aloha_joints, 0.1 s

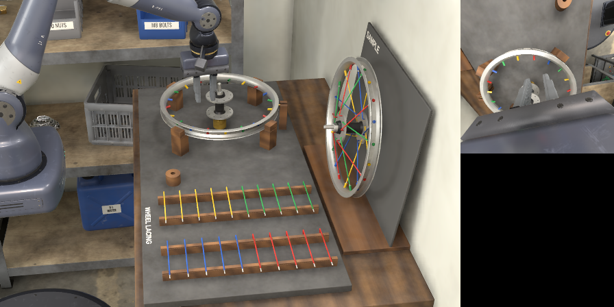R joints -9 36 79 3 65 94, 538 87 177, 0 5 -100, -100 -6 0, 26. Torso joints 542. Base. Camera 334 -1432 1036, 14 82 -56, 98 -17 0
[-0.154, 0.631, 1.374, 0.058, 1.126, 1.642, 0.23, 0.542, 0.000, 0.000, 0.000]

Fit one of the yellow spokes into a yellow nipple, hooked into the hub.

[-0.031, 0.578, 1.521, 0.098, 1.037, 1.520, 0.23, 0.542, 0.000, 0.000, 0.000]
